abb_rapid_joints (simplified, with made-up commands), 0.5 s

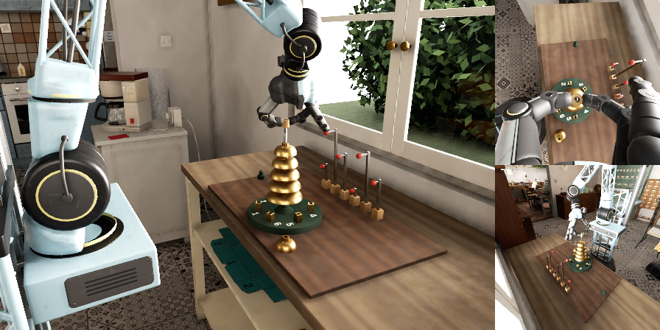R joints 7 7 5 122 46 48 -16, 609 129 290, 22 53 -82, 95 -30 6, 13, tips 0 -21 157, 30 98 175, 0 15 159, -30 105 172. Torso joints 420. Base. Camera 41 -703 529, 45 83 -33, 88 -48 -2
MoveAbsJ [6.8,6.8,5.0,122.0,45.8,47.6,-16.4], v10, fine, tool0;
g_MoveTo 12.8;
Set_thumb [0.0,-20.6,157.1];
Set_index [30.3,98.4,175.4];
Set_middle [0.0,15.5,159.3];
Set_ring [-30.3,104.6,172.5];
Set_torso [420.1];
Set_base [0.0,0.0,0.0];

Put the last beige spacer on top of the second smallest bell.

MoveAbsJ [6.8,7.4,5.2,122.5,46.6,46.7,-17.5], v20, fine, tool0;
g_MoveTo 0.3;
Set_thumb [0.0,-12.9,154.0];
Set_index [30.3,98.3,175.5];
Set_middle [0.0,1.7,152.3];
Set_ring [-30.3,108.4,169.9];
Set_base [-0.1,0.0,0.0];
